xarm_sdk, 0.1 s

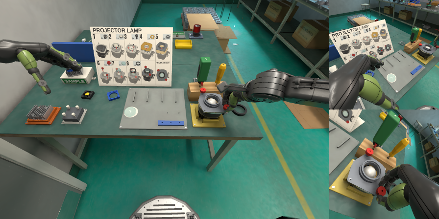R 462 -256 121, 0 0 -100, 99 -10 0, 17, tips 15 29 124, 24 62 125, 6 61 125, -11 43 56, -22 42 51. L 440 292 288, -21 -53 -82, -93 36 1, 96, tips 15 12 123, 21 -106 124, 4 -106 125, -13 -107 122, -28 -104 102. Base. Head -1 51. Camera 97 -1 553, 63 -1 -78, -2 -100 0
right.set_servo_cartesian([462.1, -255.9, 121.0, -179.8, -0.2, 84.0])
right.set_gripper_position(154)
right.move_thumb(14.7, 29.5, 124.2)
right.move_index(23.8, 62.2, 124.8)
right.move_middle(6.2, 61.5, 125.0)
right.move_ring(-10.5, 42.5, 55.7)
right.move_little(-22.3, 41.7, 50.7)
left.set_servo_cartesian([439.6, 292.0, 287.9, 179.5, -35.1, -110.9])
left.set_gripper_position(850)
left.move_thumb(15.0, 12.0, 123.1)
left.move_index(21.1, -105.7, 124.2)
left.move_middle(4.0, -106.2, 125.3)
left.move_ring(-12.6, -106.9, 121.5)
left.move_little(-28.1, -104.4, 102.2)
base.move(0.0, 0.0, 0.0)
head.move(-0.9, 50.8)

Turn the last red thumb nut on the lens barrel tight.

right.set_servo_cartesian([462.7, -254.8, 120.5, -180.2, 0.1, 57.5])
right.set_gripper_position(23)
right.move_thumb(17.0, 39.1, 121.9)
right.move_index(22.7, 56.5, 123.2)
right.move_middle(6.0, 56.0, 123.1)
right.move_ring(-10.7, 42.7, 55.5)
right.move_little(-22.0, 41.6, 50.7)
left.set_servo_cartesian([440.2, 292.0, 287.6, 179.5, -35.2, -110.9])
base.move(0.2, 0.1, 0.0)
